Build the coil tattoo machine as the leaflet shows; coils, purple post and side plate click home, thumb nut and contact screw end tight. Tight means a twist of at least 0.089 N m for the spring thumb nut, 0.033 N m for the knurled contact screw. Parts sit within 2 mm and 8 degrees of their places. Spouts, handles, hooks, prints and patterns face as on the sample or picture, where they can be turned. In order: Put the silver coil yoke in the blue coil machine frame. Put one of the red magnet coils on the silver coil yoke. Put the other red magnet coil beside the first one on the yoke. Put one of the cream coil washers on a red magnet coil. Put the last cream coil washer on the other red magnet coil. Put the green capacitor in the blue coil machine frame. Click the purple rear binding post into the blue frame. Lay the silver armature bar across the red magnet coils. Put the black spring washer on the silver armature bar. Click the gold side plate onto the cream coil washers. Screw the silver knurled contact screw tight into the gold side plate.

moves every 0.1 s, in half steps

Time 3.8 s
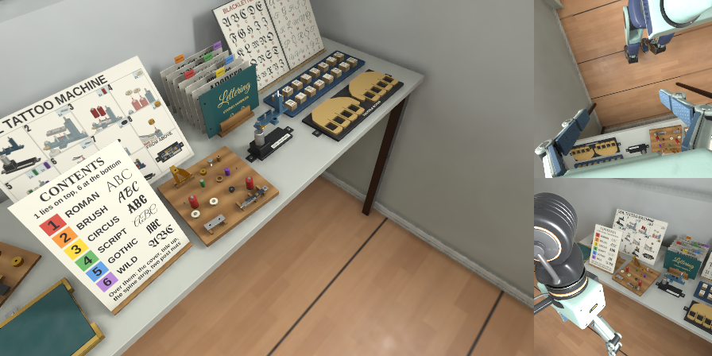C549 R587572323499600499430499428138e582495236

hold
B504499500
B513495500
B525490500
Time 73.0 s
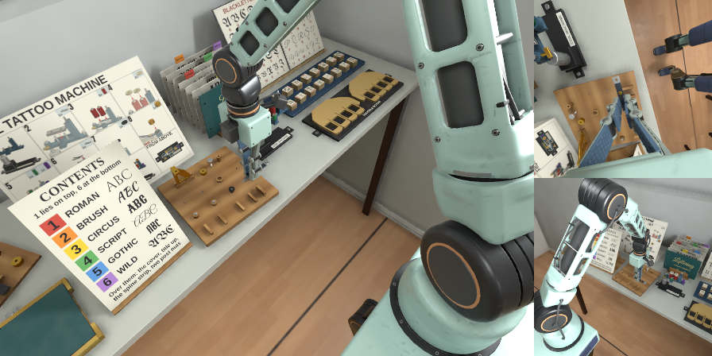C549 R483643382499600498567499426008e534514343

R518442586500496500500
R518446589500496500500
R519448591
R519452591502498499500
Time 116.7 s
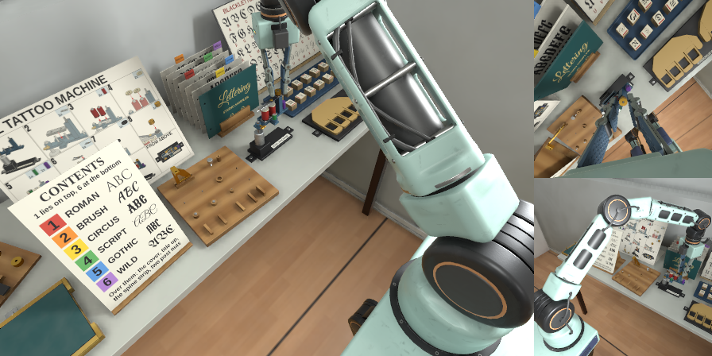C549 R499625434500600499597501525025e511533350

hold
hold
hold
R500500500500454500500
R500500500500410500500
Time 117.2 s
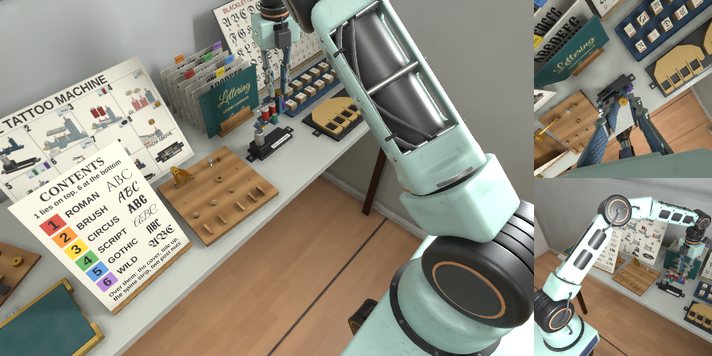C549 R499625434500600498588501547024e512533350

R500500500500396500500
R499500498500396500500
R500500500500394500500
R500500500500394500500
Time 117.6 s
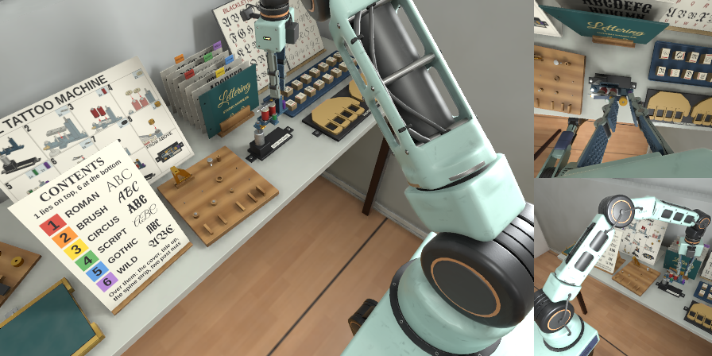C549 R499625434500600499529501596024e517530352

R500500500500396500500
R500500500500394500500
R500500500500396500500
R502500499500396500500
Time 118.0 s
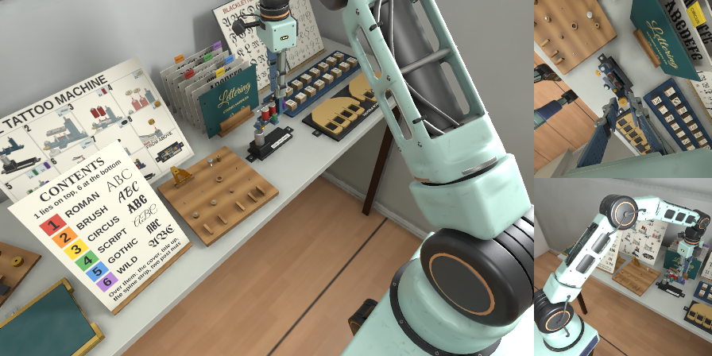C549 R499625434500600500452500588024e522528353

R500500500500396500500
R500498500500396500500
R500498500500396500500
R500500500500394500500
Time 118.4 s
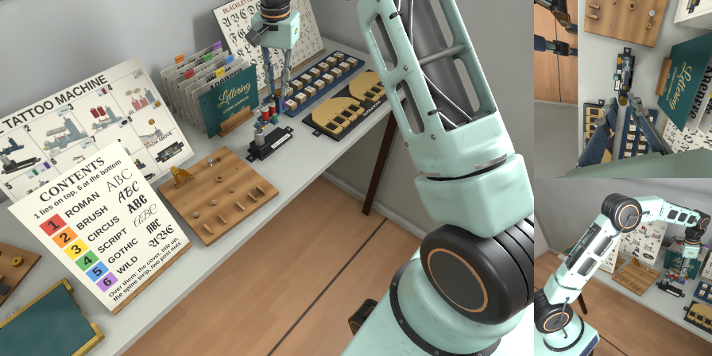C549 R500625433499600500404499528024e527527354

R500502500500394500500
R500502500499394498500
R500500500499396498500
R500500500500396500500
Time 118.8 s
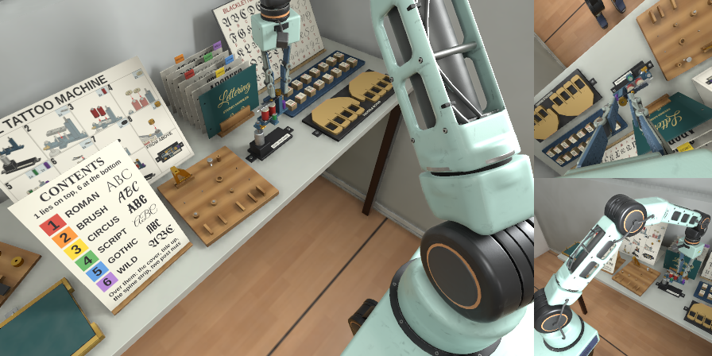C549 R499625433499600500413499450024e531527356

R500500500500396500500
R500500500500396500500
R498500501500396500500
R500500500500396500500
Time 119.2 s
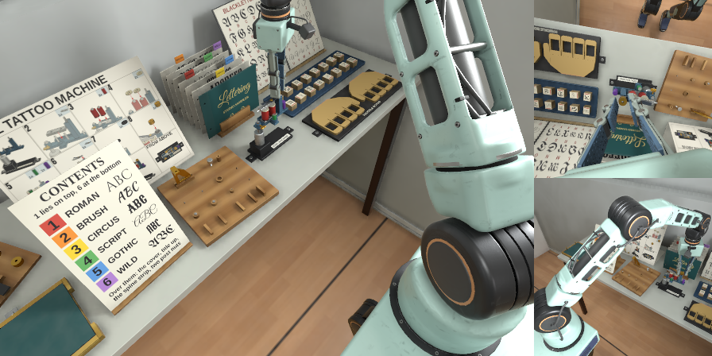C549 R499625434499600499474499403024e536527358

R500500500499396498500
R500500500499394498500e527510516
R500500500500394500500
R502500499500396500500
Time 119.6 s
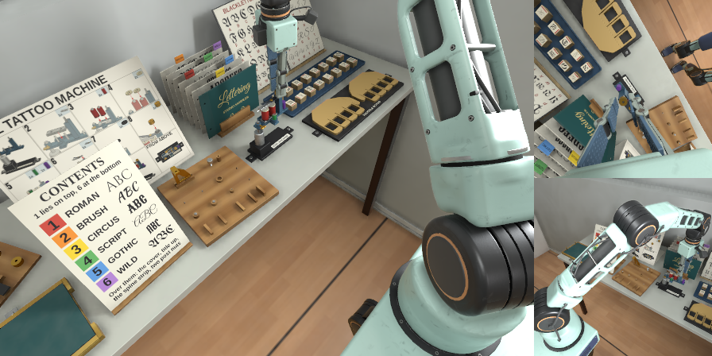C549 R500625434499600499551499414024e542529361

R499500498500396500500
R498500501500394500500
R501500502500396500500
R500500500500402500500
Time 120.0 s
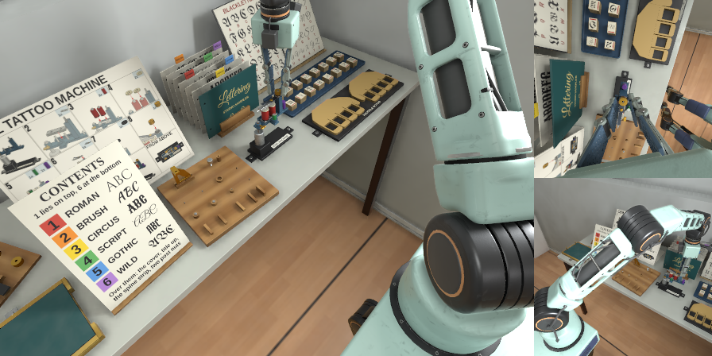C549 R500625434499600499597500475024e546531363

R500502500500438500500
hold
hold
R499500498500500500476
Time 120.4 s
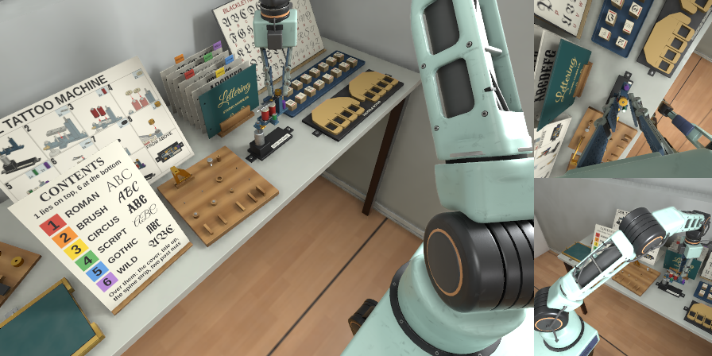C549 R500625434499600499600501493024e548531364

hold
R500498500
hold
hold
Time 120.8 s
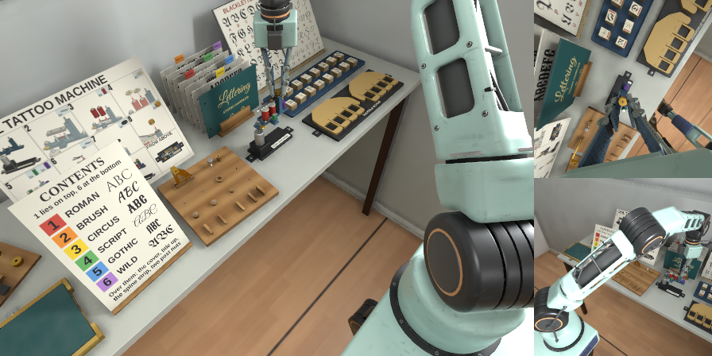C549 R500625433500600499600500493016e548531364

hold
hold
hold
R500498500500544500500
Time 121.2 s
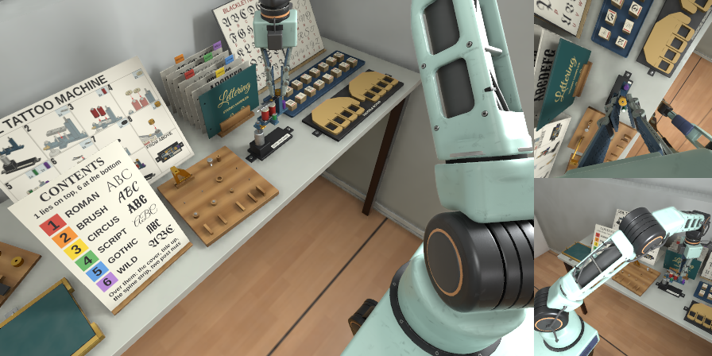C549 R500625433499600499600500493016e548531364

R500498500500586500500
R500498500500602500500
R500498500500602500500
R500498500500602500500
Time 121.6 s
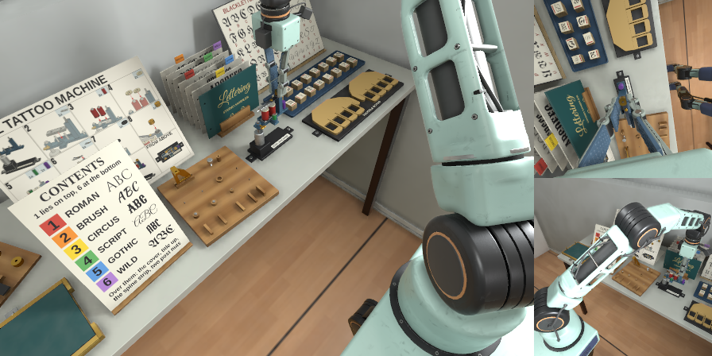C549 R499625433499600499564499423016e543530362

R500498500500602500500
R500498500500602500500
R500498500500602500500
R500498500500602500500
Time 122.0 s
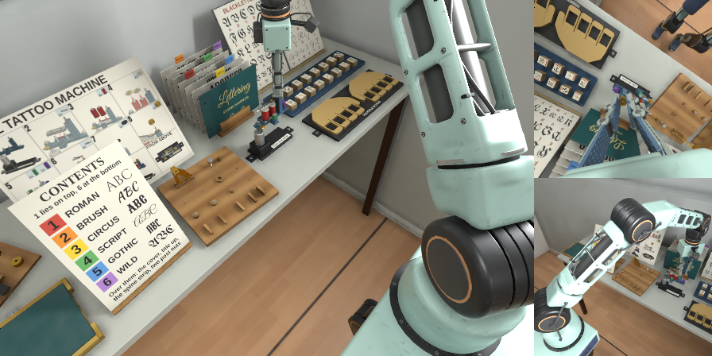C549 R499625434499600499493499400016e539528360

R500498500500604500500
R500498500500602500500
R502498499500602500500
R502498499500602500500
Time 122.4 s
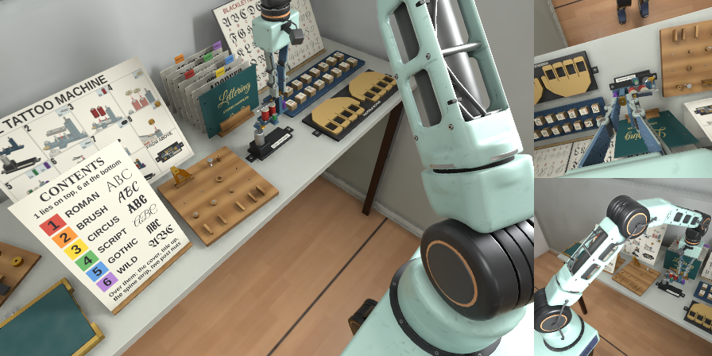C549 R499625434499600499431499427016e534527357

R502498499500602500500
R501498497500602500500
R501498497500602500500
R499498498500604500500
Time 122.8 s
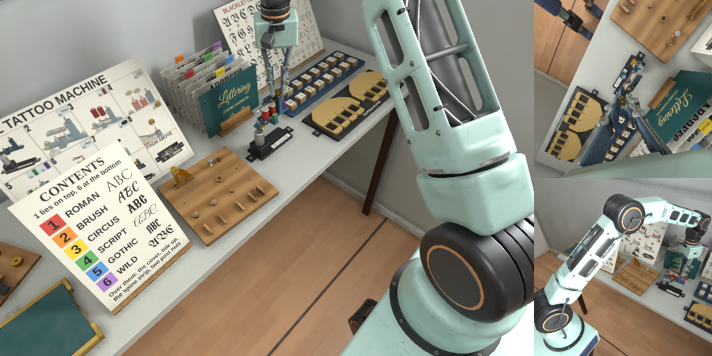C549 R500626434500600500400500506016e529527355

R499498498500602500500
R499498498501602502500
R499498498501602502500
R499498498500602500500
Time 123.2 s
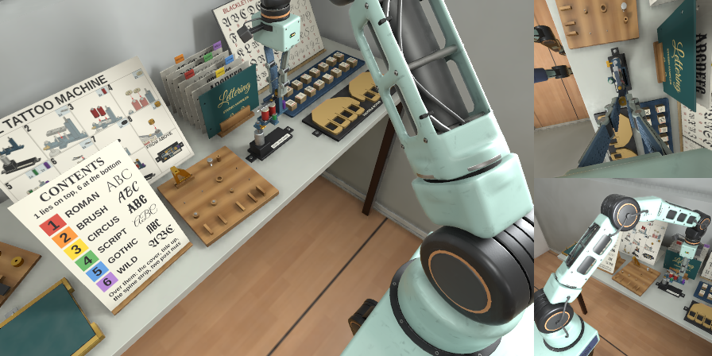C549 R500626434500600499432500574016e524528354

R499498498500602500500
R499498498500604500500e484504494
R499498498500602500500
R499498498500602500500
